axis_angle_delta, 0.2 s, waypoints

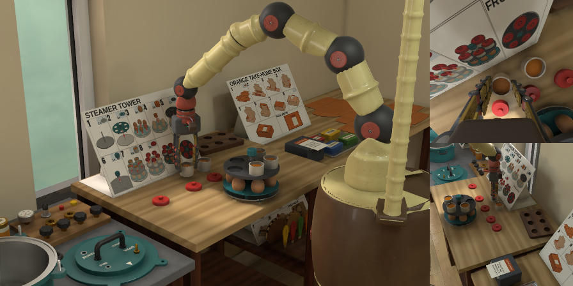R 664 -164 51, 0 1 -100, -82 -57 0, 48. Base. Camera 75 1824 928, 22 -91 -36, -97 -24 0

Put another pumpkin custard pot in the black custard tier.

position: 0.0 0.0 1.3; rotation: 0.17 0.99 0.04 0.1; gripper: 4.2
base: 0.0 0.0 0.0
